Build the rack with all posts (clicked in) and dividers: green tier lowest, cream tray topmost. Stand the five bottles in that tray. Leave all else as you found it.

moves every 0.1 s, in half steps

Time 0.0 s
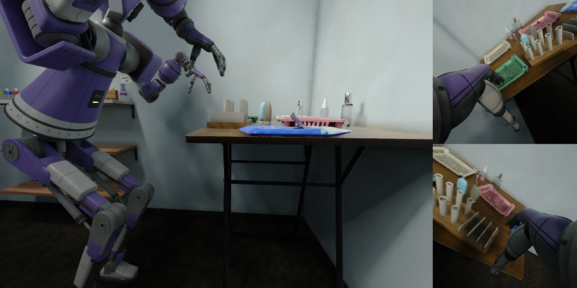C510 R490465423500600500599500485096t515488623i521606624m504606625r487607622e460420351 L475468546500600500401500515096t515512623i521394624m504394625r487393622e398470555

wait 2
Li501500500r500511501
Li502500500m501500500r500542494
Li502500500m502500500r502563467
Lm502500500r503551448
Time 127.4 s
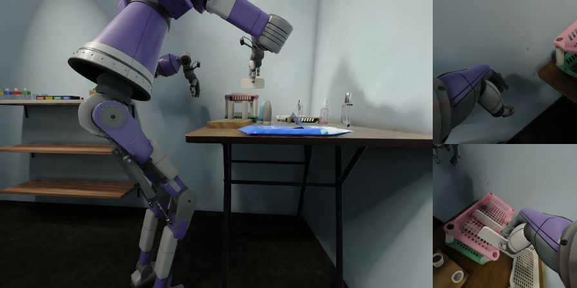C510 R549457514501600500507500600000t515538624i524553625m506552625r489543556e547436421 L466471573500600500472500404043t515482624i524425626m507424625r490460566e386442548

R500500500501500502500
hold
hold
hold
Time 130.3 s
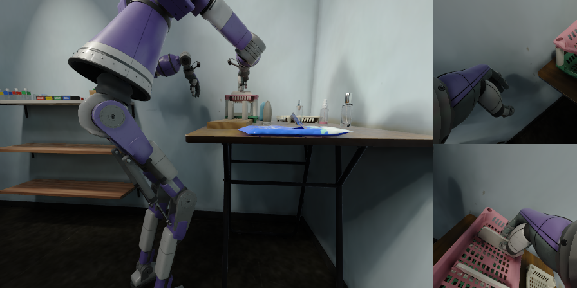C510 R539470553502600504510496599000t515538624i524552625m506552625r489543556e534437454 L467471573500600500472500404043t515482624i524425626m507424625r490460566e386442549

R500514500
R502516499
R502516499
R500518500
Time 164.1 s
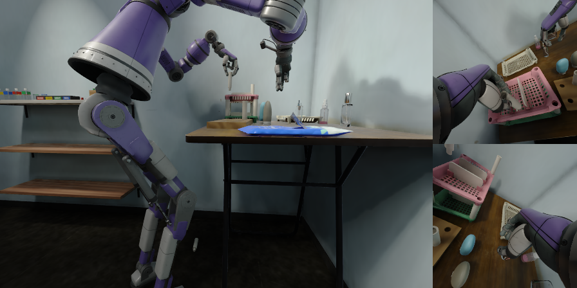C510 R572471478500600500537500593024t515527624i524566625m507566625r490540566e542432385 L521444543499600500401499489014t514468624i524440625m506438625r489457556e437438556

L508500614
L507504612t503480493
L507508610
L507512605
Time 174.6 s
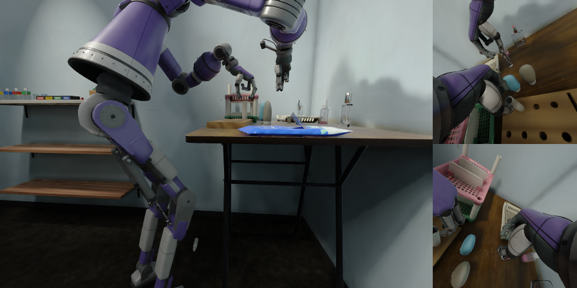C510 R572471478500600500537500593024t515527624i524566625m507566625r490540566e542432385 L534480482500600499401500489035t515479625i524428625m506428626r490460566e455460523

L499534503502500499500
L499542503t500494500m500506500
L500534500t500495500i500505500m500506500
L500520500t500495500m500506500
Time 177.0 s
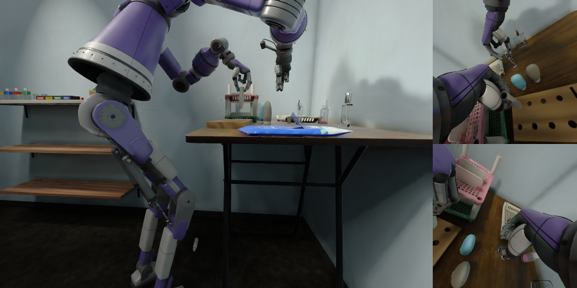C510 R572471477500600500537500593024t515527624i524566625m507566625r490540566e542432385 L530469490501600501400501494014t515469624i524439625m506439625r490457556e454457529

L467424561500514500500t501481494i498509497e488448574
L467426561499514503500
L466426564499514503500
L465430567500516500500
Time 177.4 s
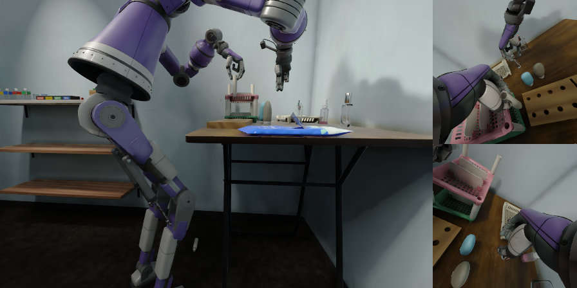C510 R572471477500600500537500593024t515527624i524566625m507566625r490540566e542432385 L522454503500600500400500505014t515469624i523439625m506439625r490457556e450447543

L463442572500516500500
L462458570500514500500
L474488552501510502500
L485514528501506502500
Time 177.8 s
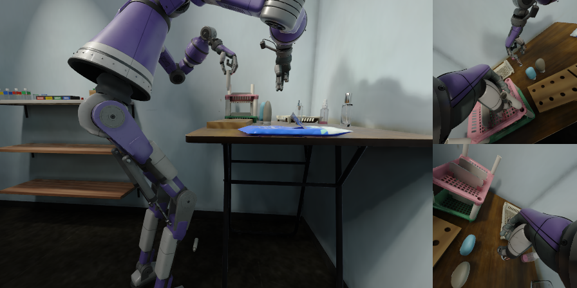C510 R572470478500600500537500593024t515527624i524566625m507566625r490540566e542432385 L516447515500600500401500514014t515469624i523439625m506439625r490457556e442442551

L496520510
L499514503
L500508500
hold
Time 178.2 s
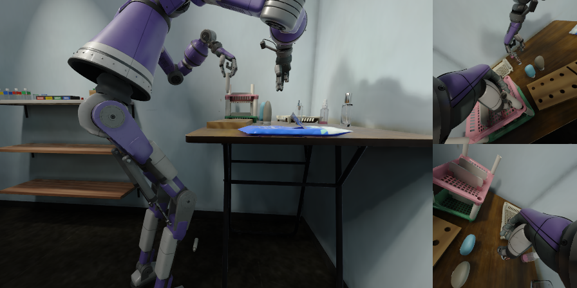C510 R572471478500600500537500593024t515527624i524566625m507566625r490540566e542432385 L516450516500600500401500514014t515469624i523439625m506439625r490457556e439443551

L500502500t500481494i499508497
hold
hold
hold
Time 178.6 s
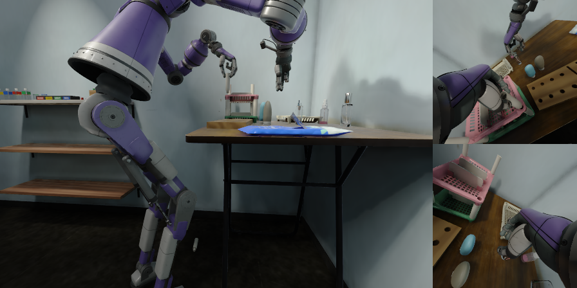C510 R572471478500600500537500593024t515527624i524566625m507566625r490540566e542432385 L516450516500600500401500514014t514469624i524440625m506439625r490457556e439444551

L502504499
L501510497
L499514498
L500516500
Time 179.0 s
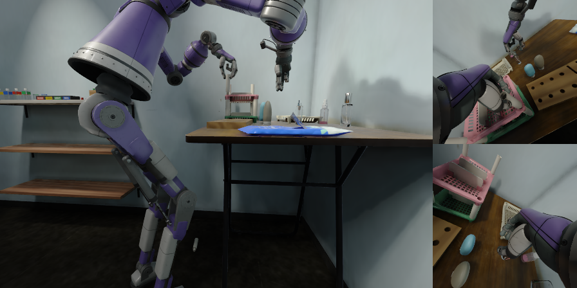C510 R572471478500600500537500593024t515527624i524566625m507566625r490540566e542432385 L516452515500600500401500514014t514469624i524440625m506439625r490457556e438444551

L500516500
L500514500
L500508500
hold
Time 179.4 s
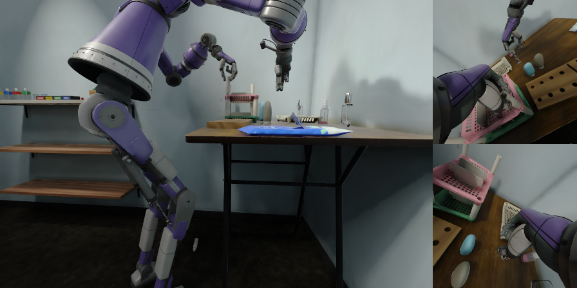C510 R572471478500600500537500593024t515527624i524566625m507566625r490540566e542432385 L516455516500600500401500514014t514469624i524440625m506439625r490457556e437446551

hold
hold
L500510500m500512494
L498516501
L498514501
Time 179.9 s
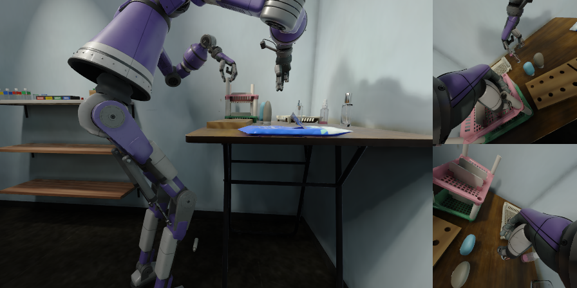C510 R572470477500600500537500593024t515527624i524566625m507566625r490540566e542432385 L516456516500600500401500514014t514469624i524440625m507439625r490457556e436446550

hold
hold
L500500500500500500500
Lt502480493
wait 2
L500500500
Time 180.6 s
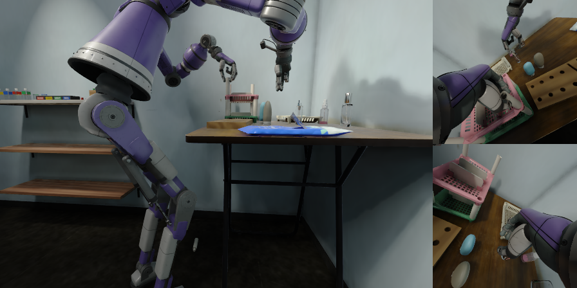C510 R572471478500600500537500593024t515527624i524566625m507566625r490540566e542432385 L516456516500600501401500514014t514469624i524440625m507439625r490457556e436446550

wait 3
Lt501486496i499505499m499509497
Lt500496499i500501500m500503499
Lt500501500i500499500m500499500
Lt500501500
Lt500502500i500498500m500498500
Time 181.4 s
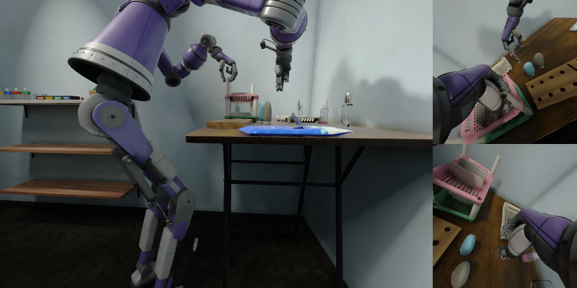C510 R572471478500600500537500593024t515527624i524566625m507566625r490540566e542432385 L516456516500600501401500514018t514471625i524438625m507437625r490457556e436446550

Lt500502500i500498500m500498500
Lt500506500i500493500m500493500r500501502
Lt501507500i500491500m500491500r500501505
Lt501505500i500493500m500494500r500503506
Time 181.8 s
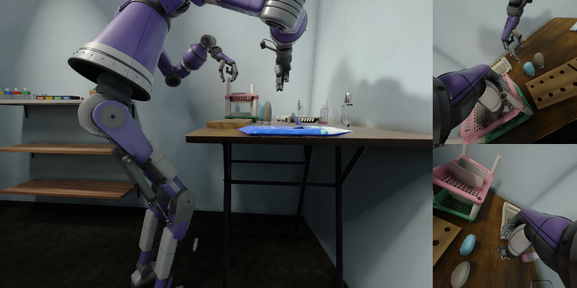C510 R572471478500600500537500593024t515527624i524566625m507566625r490540566e542432385 L516456516500600501401500514029t514476625i524432625m507431625r490458558e436446550

Lr500502506
Lr500501505
Lr500500504
hold
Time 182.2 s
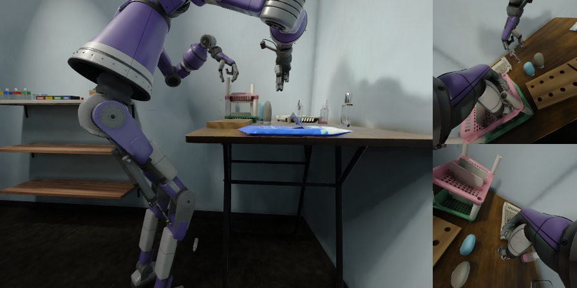C510 R572471478500600500537500593024t515527624i524566625m507566625r490540566e542432385 L516456516500600501401500514034t515478625i524429625m507429625r490460565e436446550

L500498500
L500494500
L500486500
L500476500
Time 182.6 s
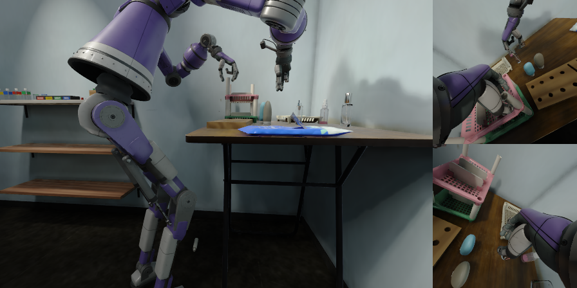C510 R572471478500600500537500593024t515527624i524566625m507566625r490540566e542432385 L516455516500600501401500514034t515478625i524429625m507429625r490460566e436446551

L500468500
L500468500
L500480500
hold
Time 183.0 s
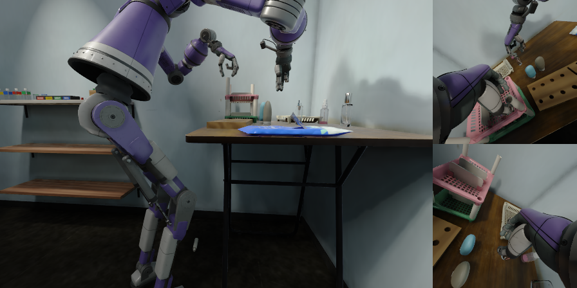C510 R572471478500600500537500593024t515527624i524566625m507566625r490540566e542432385 L516449516501600501401500514034t515478625i524429625m507429625r490460566e439443552

hold
L482500503t500496500i500502500m500503500
L468500507t500495499i499501500m500502499
L474502506t501485497i499506499m499507498r500500498
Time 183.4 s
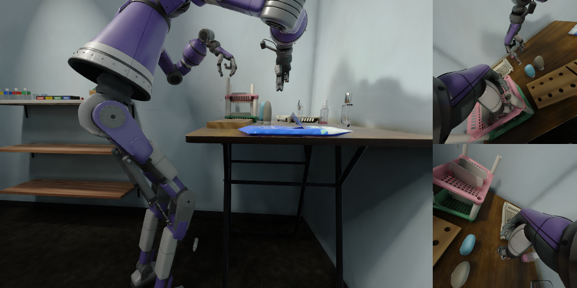C510 R572471478500600500537500593024t515527624i524566625m507566625r490540566e542432385 L512449516501600501401500514030t515475624i524430625m507431625r490460566e436443552

L490506502t500498500i500503500m500502500r500500501
L500508500t501491498i500504499m500504499r500500499
L500510500t499506501i500499501m500499501r500500501
L498514501i500499501m500499501
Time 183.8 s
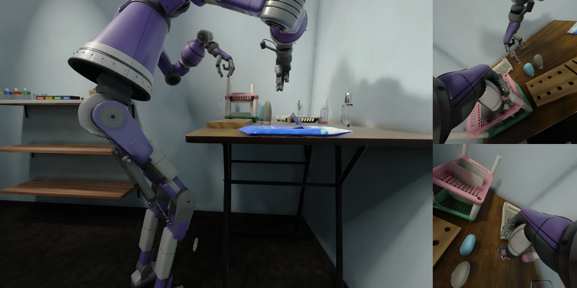C510 R572471477500600500537500593024t515527624i524566625m507566625r490540566e542432385 L511450516500600501401500514018t516467623i524434625m506435624r490460565e435444552

L496518502
L496528502
L495534504m500498501
L495534504i500496501
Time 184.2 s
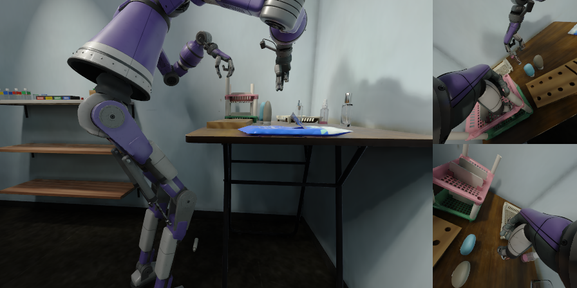C510 R572470477500600500537500593024t515527624i524566625m507566625r490540566e542432385 L511451516503600500401503514023t515474624i523436624m506436624r490460566e432445552

Lm500496502
Li501494502m500495502
L497530503i501493503m500494503
L499518503i501493503
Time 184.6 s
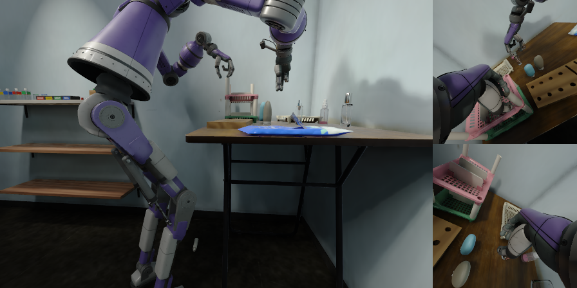C510 R572471477500600500537500593024t515527624i524566625m507566625r490540566e542432385 L511451516504600500401504514024t515474624i523435624m506434624r490460566e432445552

L500506500i501493503m500494503
L502498499i501494502m500495502
L502488499i501494502
L502480499
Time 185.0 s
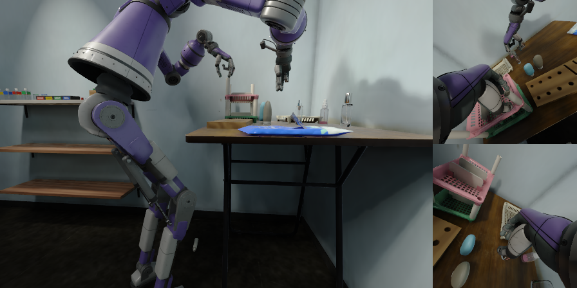C510 R572471478500600500537500593024t515527624i524566625m507566625r490540566e542432385 L511449516501600500401501514030t515474624i524428627m506429627r490460566e434444553

L502478499i500502499m500502499
L500486500i499505499m500503499
Li499504499m500503499
hold
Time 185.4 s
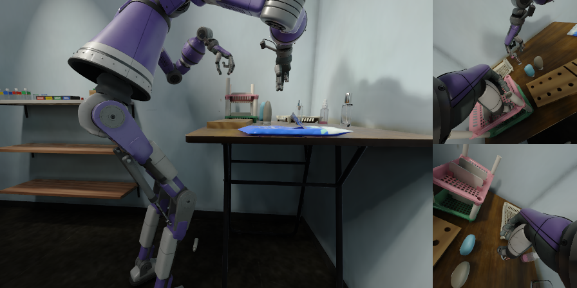C510 R572470478500600500537500593024t515527624i524566625m507566625r490540566e542432385 L511447516500600500401500514027t515474624i523432626m506432626r490460566e436442553

Li500501499
hold
Lm500501500 B498503494
B496507482
B493512468
B490517456
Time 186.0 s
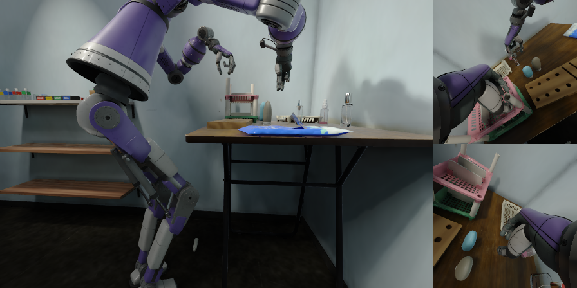C510 R571471472500600500541500591024t515527624i524566625m507566625r490540566e537432381 L512447514500600501402500519026t515474624i524433625m506433626r490460566e439442554

B487522444
B485526435
B484529428
B483531423
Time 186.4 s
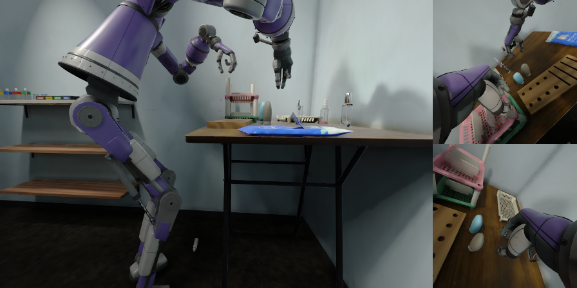C510 R563471452500600500556500583024t515527624i524566625m507566625r490540566e513432368 L513447504500600501407500536026t515474624i524433625m506433626r490460566e448442556

B483532421
B483532421
B483531422
B483529425
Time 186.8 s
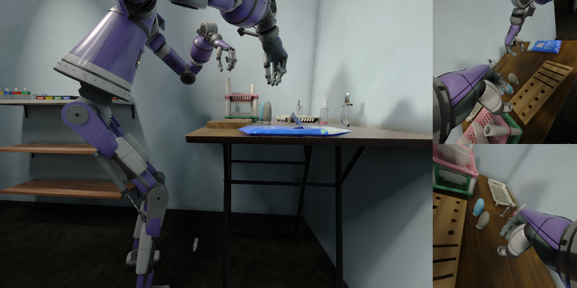C510 R549470429500600500574500568024t515527624i524566625m507566625r490540566e481432359 L511447491500600500417500556026t515474624i524433625m506433626r490460566e460442557

B485527432
B487523442
B489519452
B492514463
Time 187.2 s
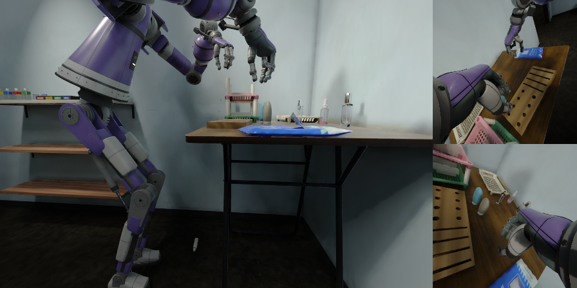C510 R534470414500600500584500554024t515527624i524566625m507566625r490540566e455432357 L508447482501600500428500570026t515474624i524433625m506433626r490460566e469442555

B495509476
B497504489
hold
hold
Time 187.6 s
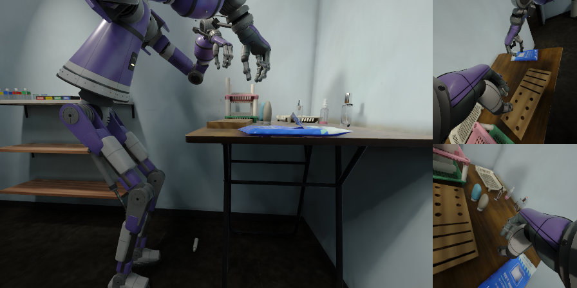C510 R530471411500600500587500550024t515527624i524566625m507566625r490540566e448432357 L507447479501600500432500573026t515474624i524433625m506433626r490460566e471442554

hold
hold
R479508502500494506500 L486518504500500504500t500505500i500494500m500494499
R456516503501488513500 L470538506498500510500t500511500i500489500m500489499
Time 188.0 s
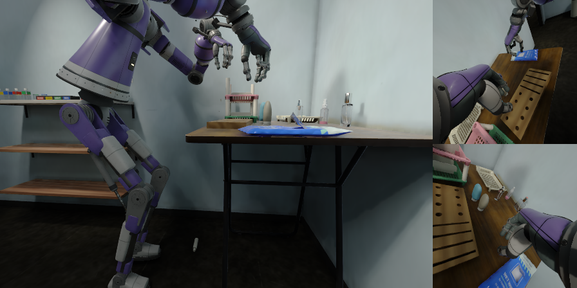C510 R529471411498600500586501551024t515527624i524567625m507566625r490540566e448432356 L506448479500600500431500573028t515475624i524432625m506432625r490460566e470443555

R429526506499482520500 L453562507495500515500m500490500
R411530511499478524500 L441578509495500519500
R401536511501474528500 L434590512494498522500
R398536510501472530500 L432592513494498522500
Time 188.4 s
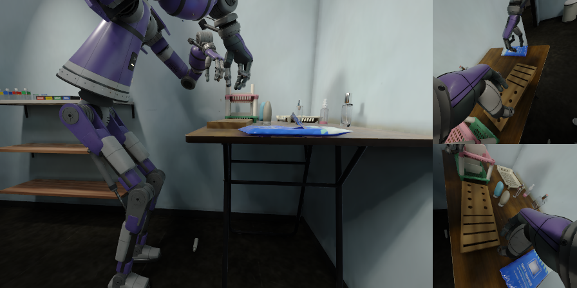C510 R511477412483599498576514563024t515527624i524567625m507566625r490540566e442430353 L494463481487599496431494573048t515485624i524422625m506422625r490460566e458450560

R396538511500472530500 L432592513494500522500
R399538512499474529500 L433590510494500522500
R396538511500474530500 L431592511493500525500
R396538511501474530500 L432590513493500525500
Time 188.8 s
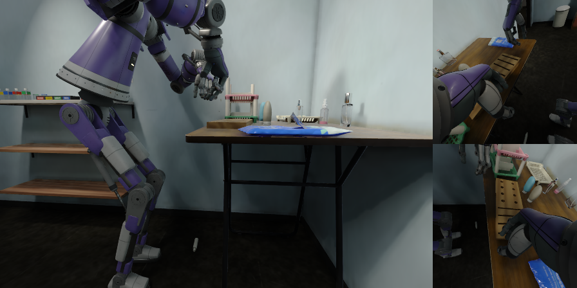C510 R489485414464593493558529576024t515527624i524567625m507566625r490540566e438429351 L479482483471595492433486573048t515485624i524422625m506422625r490460566e442455567

R399538512501472530500 L434590512494500522500
R401538511500472530500 L436592513494498522500
R404542509500472530500 L440598516495498524500
R411548504501474528500 L446600522494498522500
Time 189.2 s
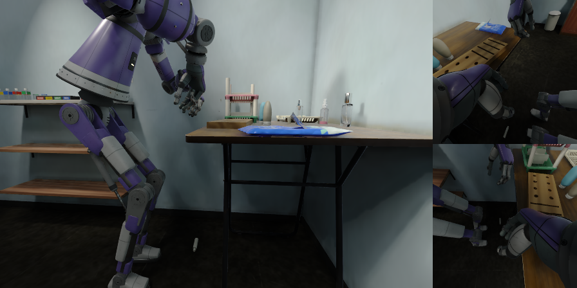C510 R468492416447584484535538586024t515527624i524567625m507566625r490540566e435431351 L465501486456589487435478573048t515485624i524422625m506422625r490460566e428456571

R424556499499476524500 L461598525499492513500
R434566493499478518500 L471600529504486505500
R447574483500486496500 L485594532511478495500
R459586474502494473500 L494594537516472487500
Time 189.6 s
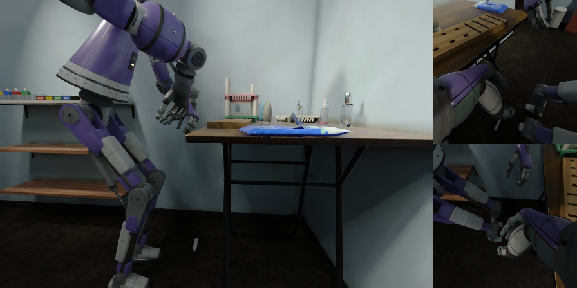C510 R453506414442578476518541589024t515527624i524567625m507566625r490540566e432436352 L459521492452587485430473566048t515485624i524422625m506422625r490460566e419456572

R473594466500496463500 L506594541518470482500
R484598461500498463500e467486488 L514594544518470482500
R492602460502498462500 L521596545519470483500
R496604458502498462500 L522598547521468483500
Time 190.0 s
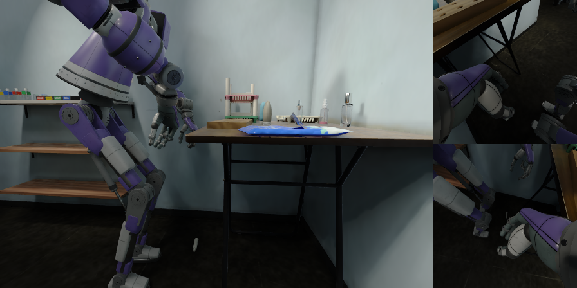C510 R450526407464590475526535590024t515527624i524567625m507566625r490540566e424433350 L461541501466593488415475547048t515485624i524422625m506422625r490460566e409460567

R496602458500498463500 L523598545520468481500
R497596460501498465500 L521598545520468481500
R498576468502498473500 L523594545520470481500
R498558475501498480500 L520594544520470481500
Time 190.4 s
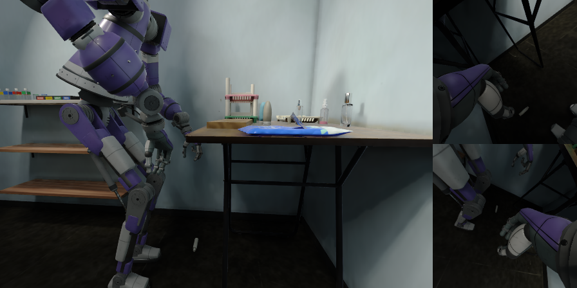C510 R450546399486596476532527591024t515527624i524567625m507566625r490540566e419438352 L466562511480598495405481523048t515485624i524422625m506422625r490460566e401468554

R502530488500500489500 L516574532515476485500
L512554523511482491500
R500500500499500498500 L510528513506490493500
hold
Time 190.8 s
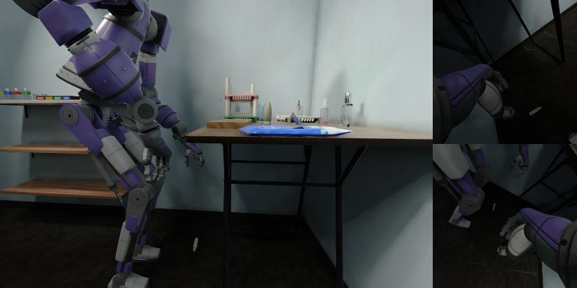C510 R450550397491597476533526591024t515527624i524567625m507566625r490540566e418439353 L468574516487599500401487510048t515485624i524422625m506422625r490460566e399473541

hold
hold
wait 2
L502498499
hold
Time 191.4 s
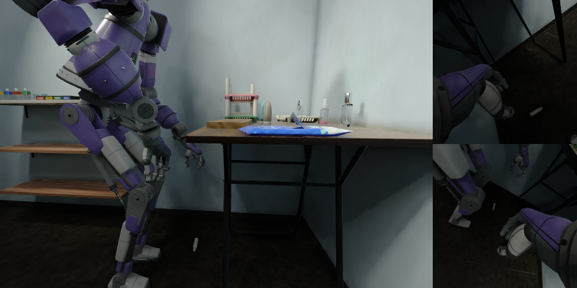C510 R450550397491597476533526591024t515527624i524567625m507566625r490540566e418439353 L468573516488599501401488509048t515485624i524422625m506422625r490460566e399473541

L502500499
hold
hold
L503500518
L506502541500498500500
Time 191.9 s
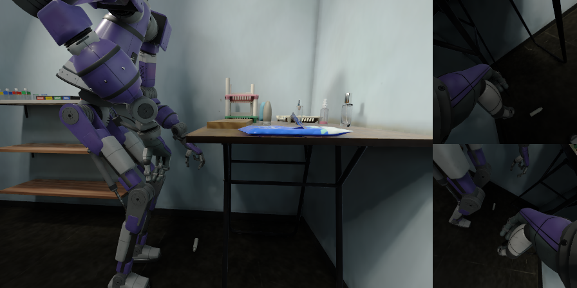C510 R450550397491597476533526591024t515527624i524567625m507566625r490540566e418439353 L469573517488599501401488509048t515485624i524422625m506422625r490460566e400473541

L509504568
L510504582501496502500
L513504590500496500500
L512504586500496500500
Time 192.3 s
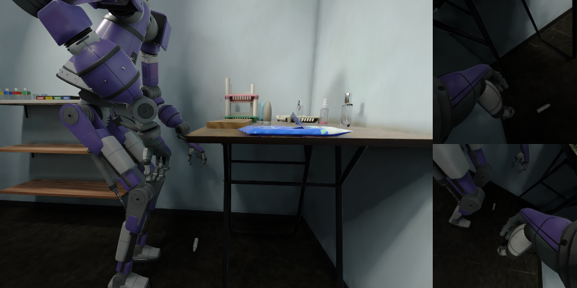C510 R450550397491597476533526591024t515527624i524567625m507566625r490540566e418439353 L471574533488599501401488507048t515485624i524422625m506422625r490460566e404470551

L509504574
L508502551500498500500
L503500527
L502500510
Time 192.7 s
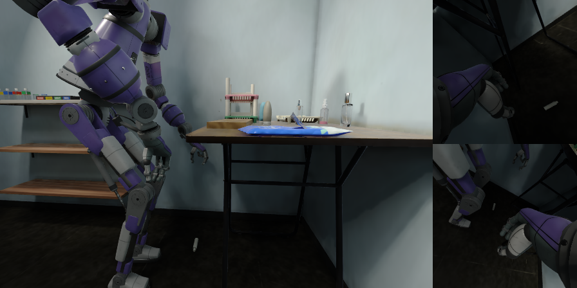C510 R450550397491597475533526591024t515527624i524567625m507566625r490540566e418439353 L473575544488599500401488505048t515485624i524422625m506422625r490460566e408467557

hold
L500500500
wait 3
L497500499
hold
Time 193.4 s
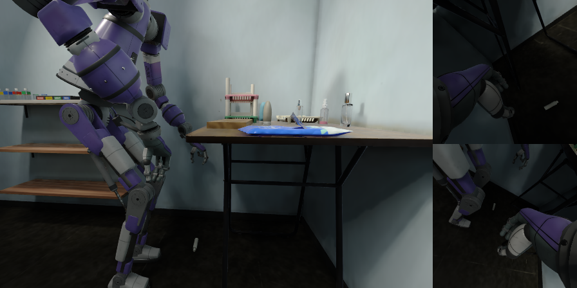C510 R450550397491597476533526591024t515527624i524567625m507566625r490540566e418439353 L472575544488599500401488505048t515485624i524422625m506422625r490460566e408467557

hold
hold
R500502500 L500504500
R498510501e503508501 L497510499e501508497
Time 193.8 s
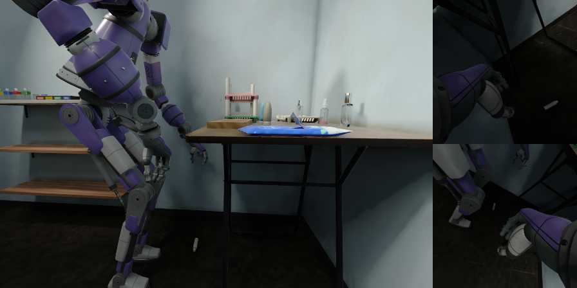C510 R450550397491597475533526591024t515527624i524567625m507566625r490540566e418439353 L472575544488599500401488505048t515485624i524422625m506422625r490460566e408467557

R498520501501500502500e502518499 L496520500e497518499
R496528500e502528499 L494528500501500502500e496528500
R497534499e501534497 L498536501e496538500
R500540500e501540497 L500542500e497544499
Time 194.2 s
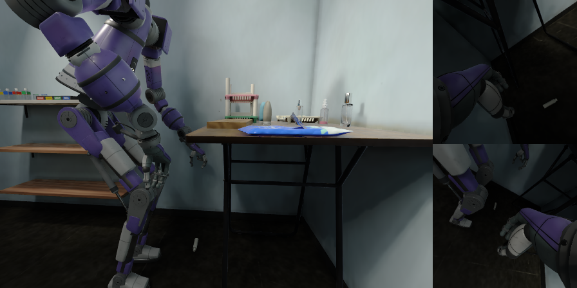C510 R449557397490597476532526591024t515527624i524567625m507566625r490540566e418444353 L471582544487599501401487505048t515485624i524422625m506422625r490460566e407472557

R500550500e503548501 L500550500e500550496
R500556500e504552505 L502554499e505550491
R500554500e503550503 L500552500e505548491
R500546500e503546501 L500546500e502544495
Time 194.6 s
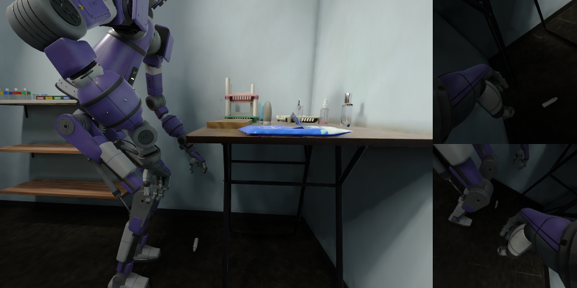C510 R449568397490597476532526591024t515527624i524567625m507566625r490540566e419455353 L471593544487599501401487505048t515485624i524422625m506422625r490460566e408483555

R502540499e502540499 L501542502e501542497
R502540499e502540499 L502540499e499542498
R503540501e502540499 L502540499e499540498
R500544500e503542501 L500544500e503542497
